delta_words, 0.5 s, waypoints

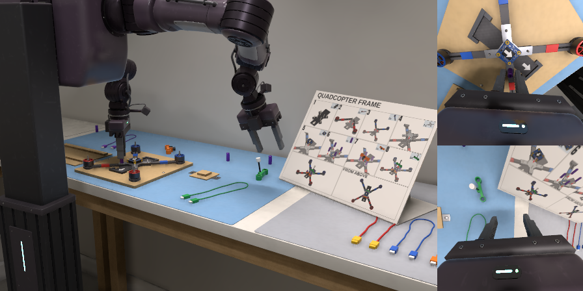R 145 362 1312, 36 92 15, 84 -25 -48, 57. L -323 440 1509, 0 100 0, -1 0 -100, 19. Base. Camera 494, 0 26 96, 100 1 0

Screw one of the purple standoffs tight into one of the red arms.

R right 0 L left 1 tipaway 1 ccw 67 B500500500
